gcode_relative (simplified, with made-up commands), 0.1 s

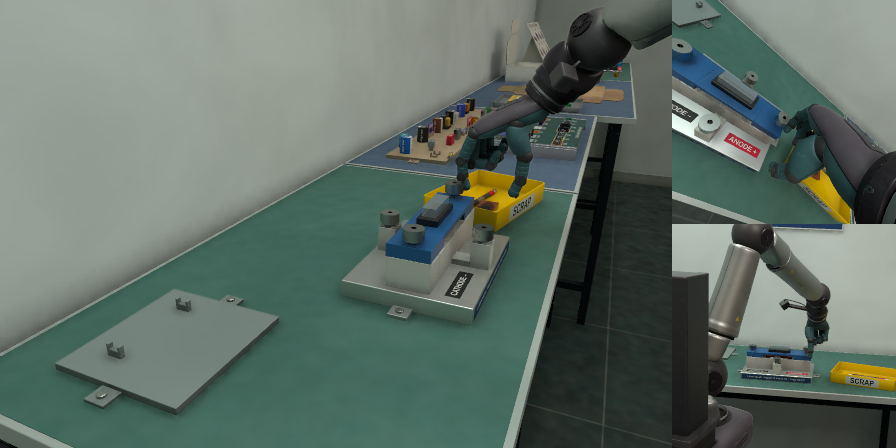R 555 -148 101, 0 0 -100, 98 18 0, 35, tips 15 13 124, 14 83 125, 6 44 74, -10 40 66, -22 39 60. Camera 268 613 346, 56 -75 -36, -80 -60 0

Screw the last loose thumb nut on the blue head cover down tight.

G91 G1 X4.5 Y9.7 Z-0.1 A0.0 B0.0 C0.0 S32.6
M100 (index) 0.1 -1.1 0.1
